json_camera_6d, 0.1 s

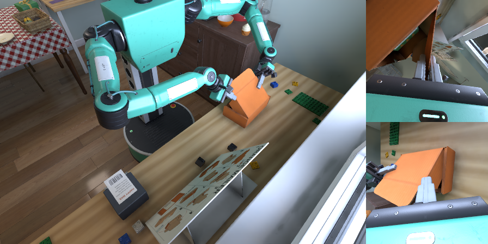R 229 -112 926, 70 32 64, -39 92 -3, 0. L 376 -178 1025, -39 86 -32, 39 -16 -91, 8. Base. Camera 804, -2 -64 -77
{"right": {"position": [0.229, -0.112, 0.926], "rotation": [0.594, 0.231, -0.770, -0.394, 0.919, -0.029], "gripper": 0.000}, "left": {"position": [0.376, -0.178, 1.025], "rotation": [0.831, 0.480, 0.279, 0.395, -0.157, -0.905], "gripper": 0.008}, "base": [0.000, 0.000, 0.000]}

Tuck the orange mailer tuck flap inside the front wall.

{"right": {"position": [0.248, -0.156, 0.909], "rotation": [0.606, 0.228, -0.762, -0.410, 0.911, -0.054], "gripper": 0.000}, "left": {"position": [0.376, -0.178, 1.025], "rotation": [0.832, 0.481, 0.278, 0.394, -0.157, -0.906], "gripper": 0.006}, "base": [0.000, 0.000, 0.000]}
